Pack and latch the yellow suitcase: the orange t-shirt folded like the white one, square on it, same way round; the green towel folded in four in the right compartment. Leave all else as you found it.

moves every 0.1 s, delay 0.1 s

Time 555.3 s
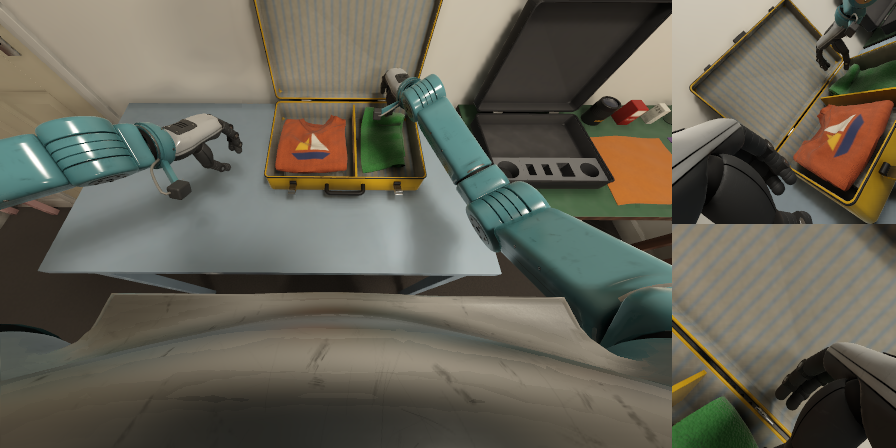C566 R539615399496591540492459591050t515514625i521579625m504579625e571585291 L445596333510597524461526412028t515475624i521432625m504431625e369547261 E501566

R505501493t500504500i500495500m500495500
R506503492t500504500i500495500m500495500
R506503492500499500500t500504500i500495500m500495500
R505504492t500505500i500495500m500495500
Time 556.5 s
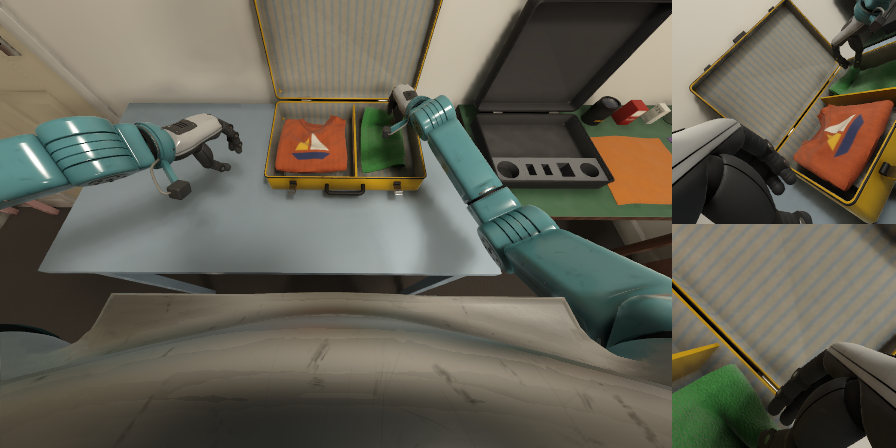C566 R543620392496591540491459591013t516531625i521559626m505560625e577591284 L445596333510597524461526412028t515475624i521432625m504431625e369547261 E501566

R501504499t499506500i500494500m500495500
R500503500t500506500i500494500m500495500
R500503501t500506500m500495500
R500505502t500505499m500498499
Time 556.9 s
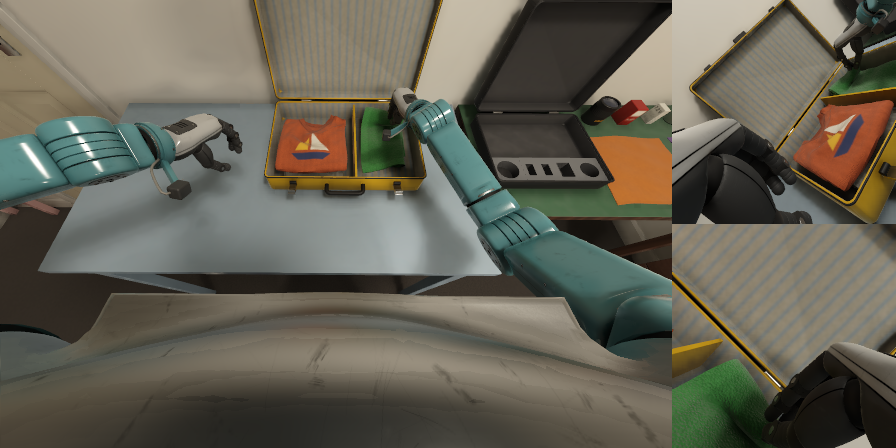C566 R544622391496591540491459591000t515538625i521552626m505554626e577591283 L445596333510597524461526412028t515475624i521432625m504431625e369547261 E501566

R500506504t500506498i499496498m500498499
R500507505t501510496i499493497m500497498
R500507505t501509497m500497499
R500507506t501503499i500497499m500499500
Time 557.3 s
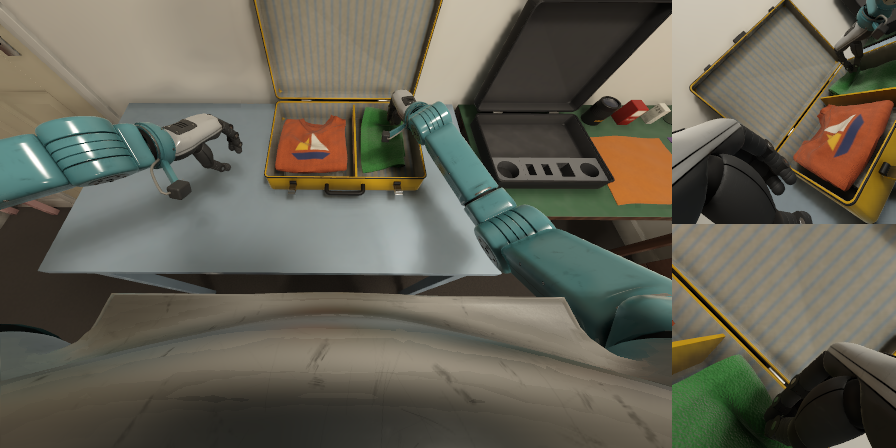C566 R544625393496591540491460591000t514542624i521551625m505551624e576591284 L445596333510597524461526412028t515475624i521432625m504431625e369547261 E501566

R500507507t501505499i499494498
R501506507t502510497i499491497m500498499
R501505508t502513496i499489496m500497499
R500505508t502513495
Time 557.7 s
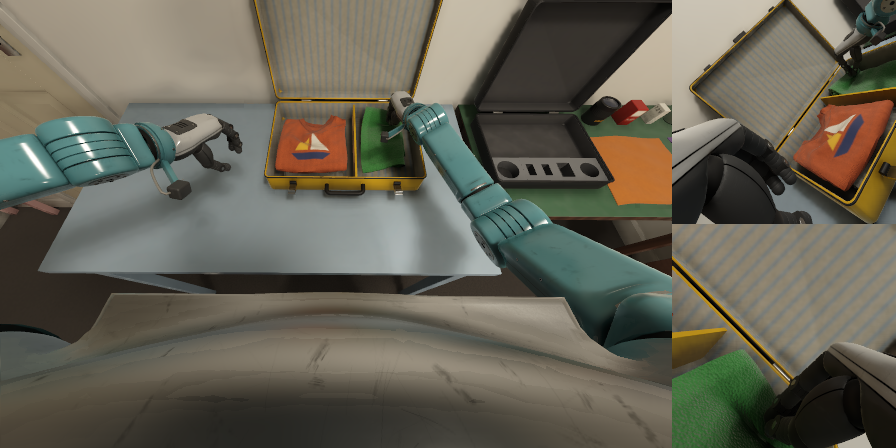C566 R544627396496591540491460591000t514542624i521550626m504550625e574590286 L445596333510597524461526412028t515475624i521432625m504431625e369547261 E501566

R499505508m500497499
R500506508
R501505508i498489496
R500505507
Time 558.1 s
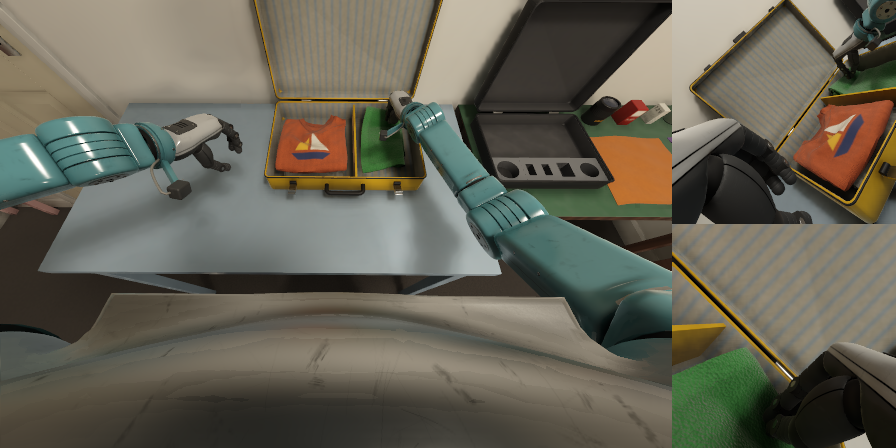C566 R544629399496591540491459591000t514543624i522549625m504550625e572587289 L445596333510597524461526412028t515475624i521432625m504431625e369547261 E501566

R500505505m500497499
R500504504
R500504503
hold
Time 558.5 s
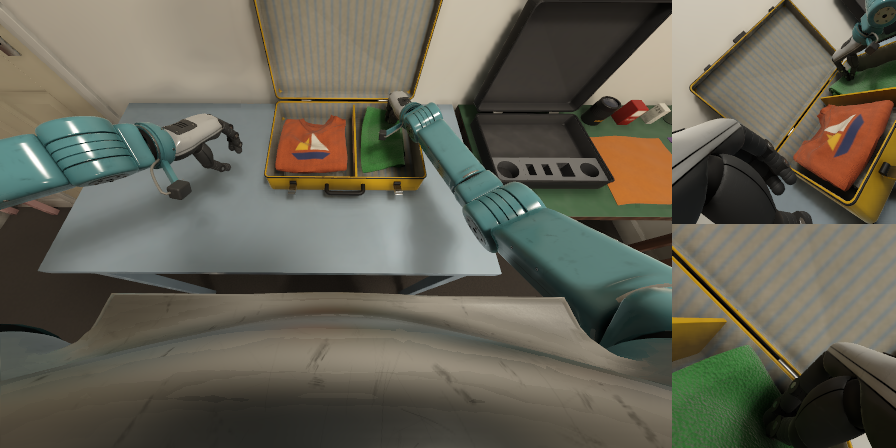C566 R544631401496591540491459591000t513542624i521548625m504549625e569585291 L445596333510597524461526412028t515475624i521432625m504431625e369547261 E501566

Rm500497498
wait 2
R500501500
R500502499
R500502497
R500502496
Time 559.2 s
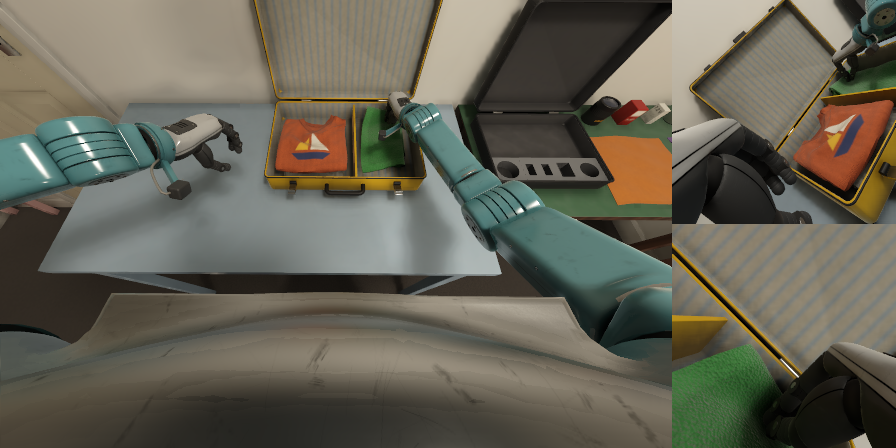C566 R544632401496591540491459591000t513542624i521548625m504549624e569585292 L445596333510597524461526412028t515475624i521432625m504431625e369547261 E501566

R500502494
R500501493
R500500494
R500501495
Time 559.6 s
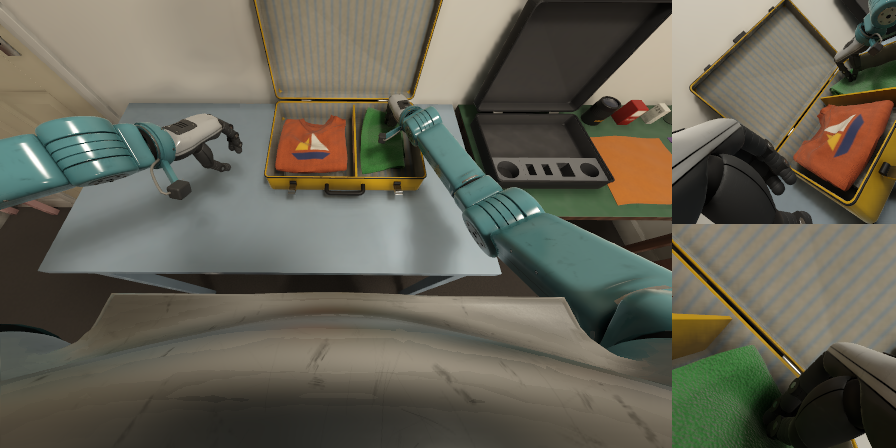C566 R544632399496591540491459591000t513542624i521548625m504549624e570587289 L445596333510597524461526412028t515475624i521432625m504431625e369547261 E501566

R500501496
R500500497
hold
R500501499
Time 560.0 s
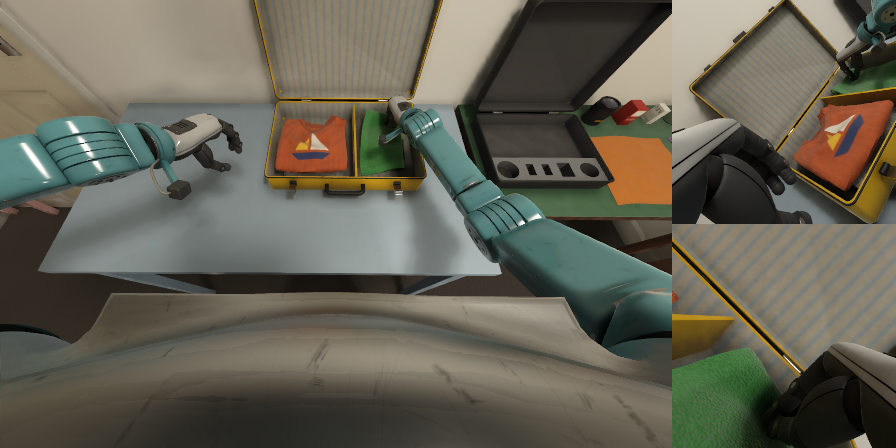C566 R544632397496591540491459591000t513542624i521548625m504549624e571589288 L445596333510597524461526412028t515475624i521432625m504431625e369547261 E501566

hold
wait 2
R500497500
R500492499e507499500
R500486498
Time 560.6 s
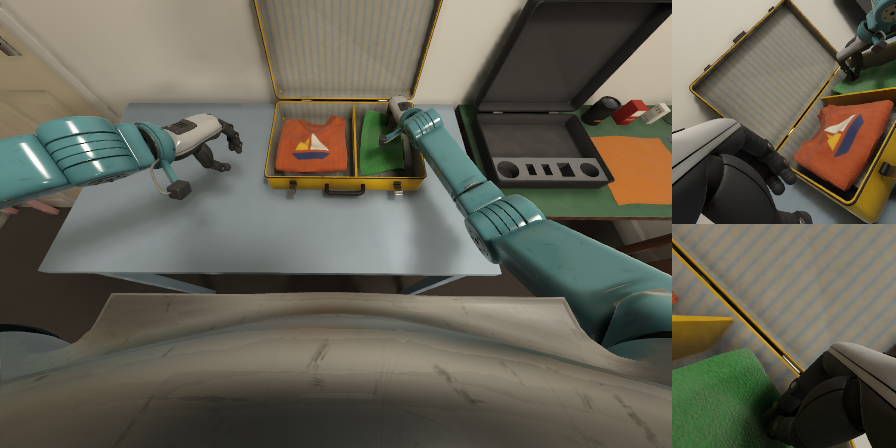C566 R544631397496591540491459591000t513542624i521548625m504549624e571589288 L445596333510597524461526412028t515475624i521432625m504431625e369547261 E501566

R501481498
R504477496
R506475494
R509476493
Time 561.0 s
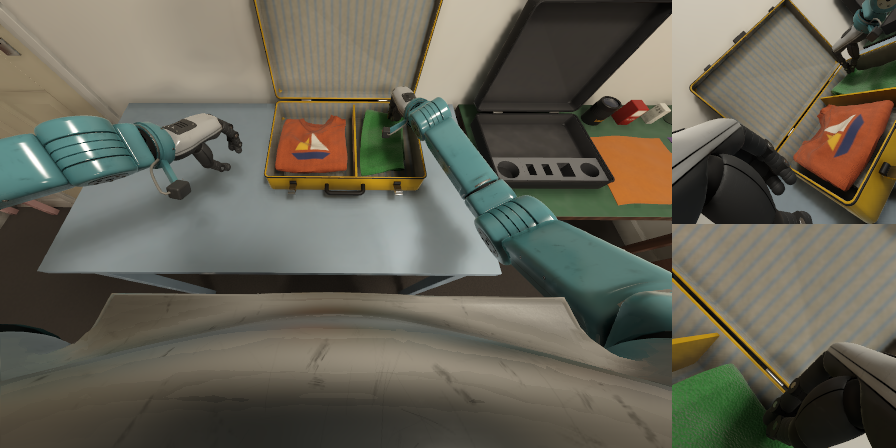C566 R545623396496591540491459591000t513542624i521548625m504549624e576589287 L445596333510597524460526412028t515475624i521432625m504431625e369547261 E501566

R510476493t503508498i499498499m501499500
R511476492
R512476491t502505499i500499500m501500500
R513478490501499500500t502502499i501501500m500501500
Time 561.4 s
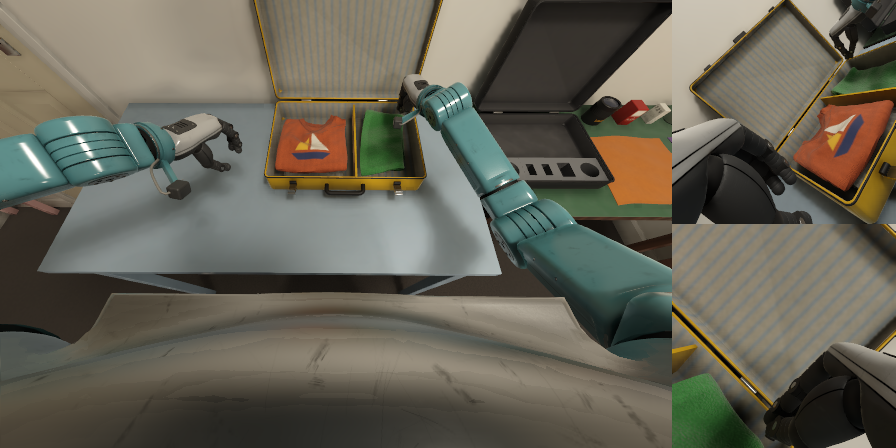C566 R549613392496591540491459591000t513541624i521548625m504550625e582588285 L445596333510597524461526412028t515475624i521432625m504431625e369547261 E501566

R513479490502499500500
R514480489502499500500t501502499i500501500
R516480488502499501500t501503499i500501500m500499500
R517481488502498501500t501504499i500501500
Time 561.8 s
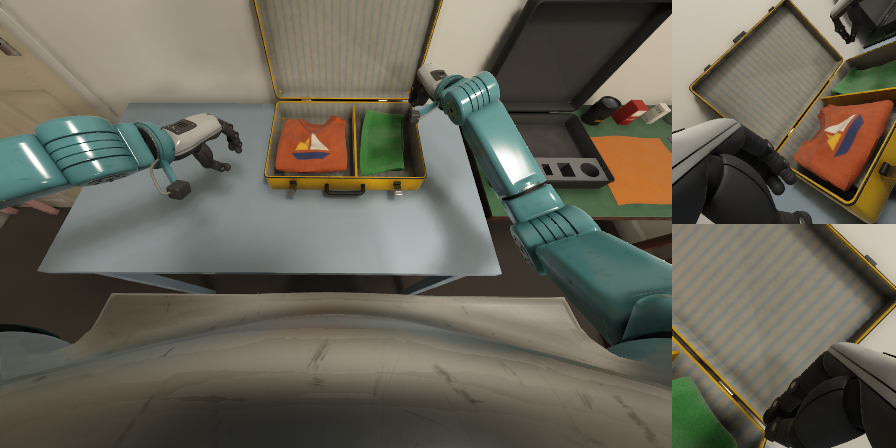C566 R555604388495590543490457590000t513540624i521548625m504550625e589588282 L445596333510597524461526412028t515475624i521432625m504431625e369547261 E501566

R517483488502498500500
R515485489502499500500t501503499
R513487490502499500500i500502500
R510490493
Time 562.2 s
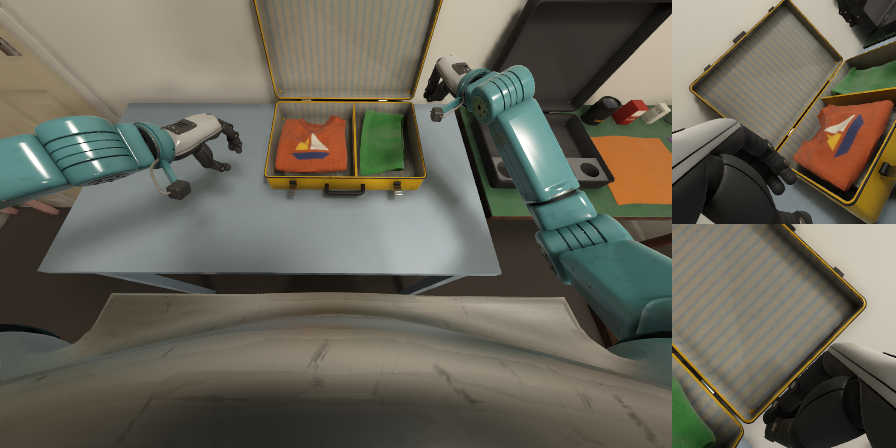C566 R561597383494589546488454588000t513540624i521548625m504550625e597586278 L445596333510597524461526412028t515475624i521432625m504431625e369547261 E501566

R508494495501500500500
R504497497
hold
Ri501502500
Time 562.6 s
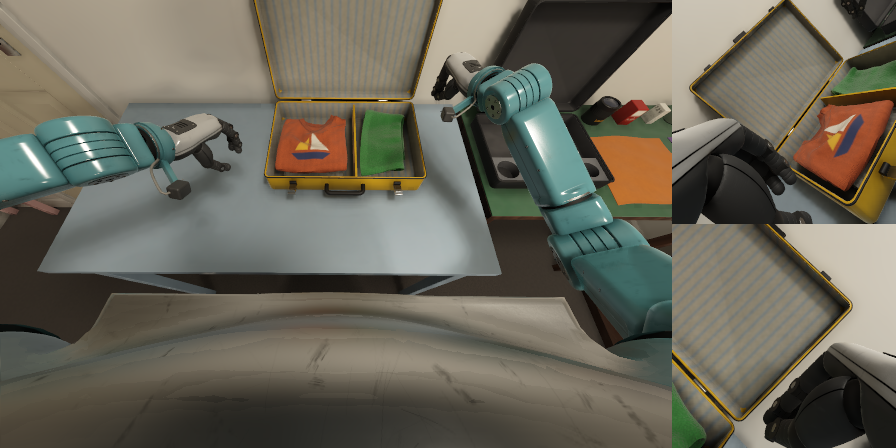C566 R564595381494588547488453587000t513540624i522548625m504550625e601585275 L445596333510597524461526412028t515475624i521432625m504431625e369547261 E501566

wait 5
E500498
E500484
E500458
E500434
E500425
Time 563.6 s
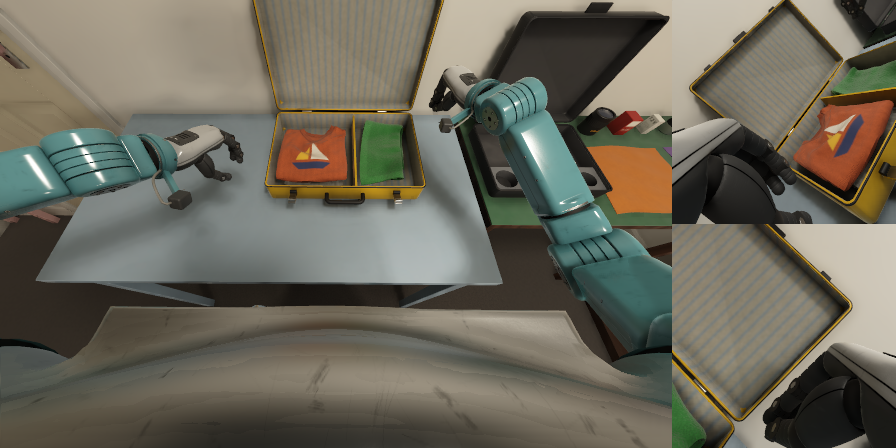C562 R564595380494588547488453587000t513540624i522548625m504550625e601586274 L445597332510597524460526412028t515475624i521432625m504431625e369547260 E501563

E500439
hold
hold
hold
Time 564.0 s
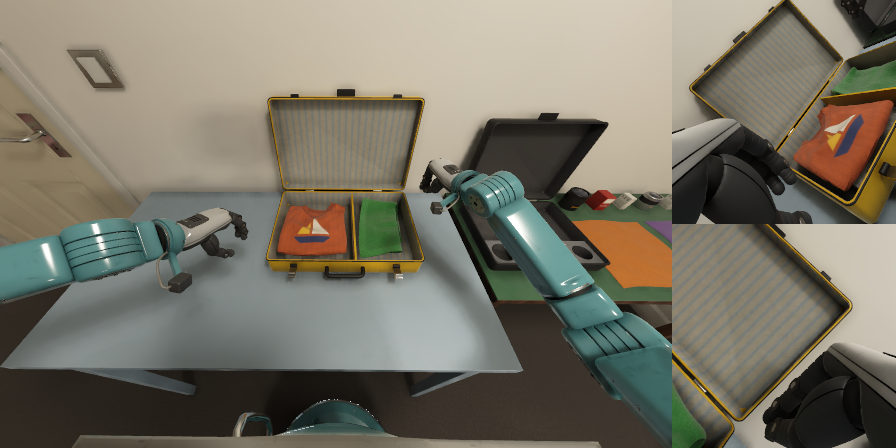C547 R565600376494588547489453588000t513540624i522548625m504550625e601591270 L446601329510597524460526412028t515475624i521432625m504431625e369552257 E501547

hold
Rt500502498i501503500
hold
Rt501503498i500502500
R499497501t501500500i501505501m500502500e503496501
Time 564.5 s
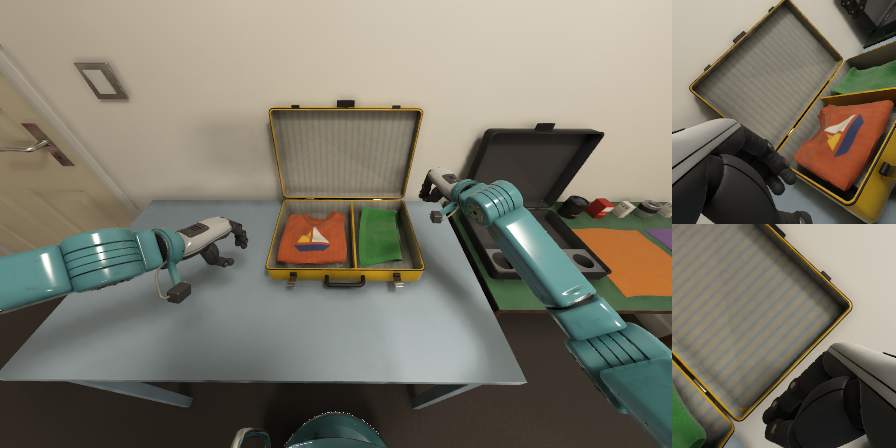C546 R565600376494588547489453588000t513540623i522548625m504550625e601591270 L446601329510597524460526412028t515475624i521432625m504431625e369552257 E501546

R498493502501500500500t500488502i502517503m500512502
R497487505502500501500t500474501i503530502m500524502
R495481507503501501500t500472500i502532500m500525500
R493475509503501500500t501481499i499521497m500516498
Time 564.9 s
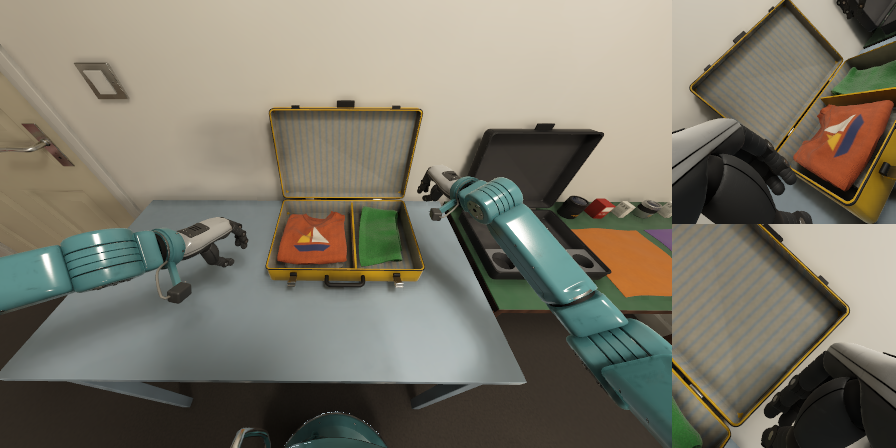C546 R564597377494588548489452587019t513528625i524562628m504562627e601590271 L446601329510597524460526412028t515475624i521432625m504431625e369552257 E501546

R491471510504501500500i498510498m500511499
R490468511505501501500t501498500i498503499
R489468511505501501500m500504500
R488468512504502500500i499500500
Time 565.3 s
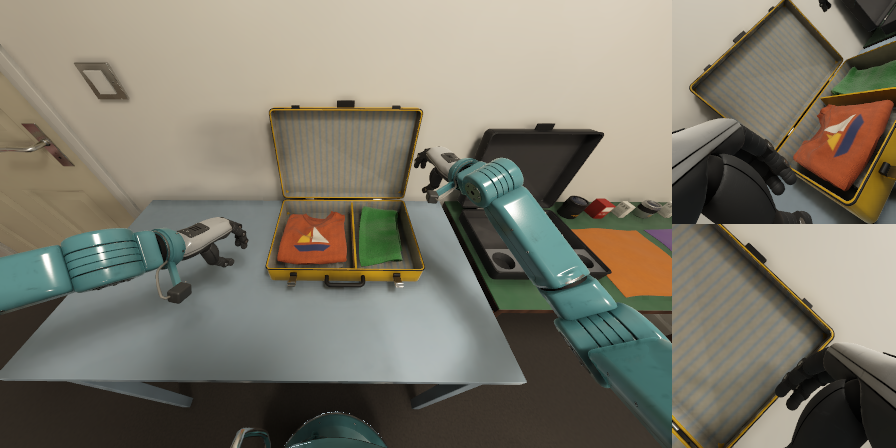C546 R560586381494585553491447584057t514510624i522583626m504581626e598587277 L446601329510597524460526412028t515475624i521432625m504431625e369552257 E501546

R488469512504502500500
R487468512504501501500t501501500i499499500
R487469512504501501500
R486469512504501500500
